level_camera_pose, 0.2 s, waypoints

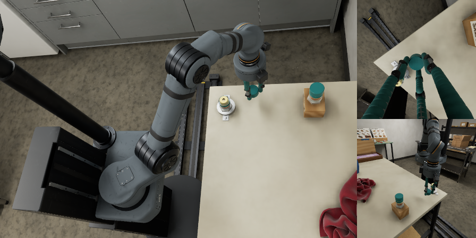R -21 1038 556, -3 100 -4, 100 3 4, 42. Base. Camera 1116, -26 88 40, 96 28 0
R495760389497600496600503504042 B500500500

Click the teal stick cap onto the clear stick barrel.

R485754387495600493600506504032
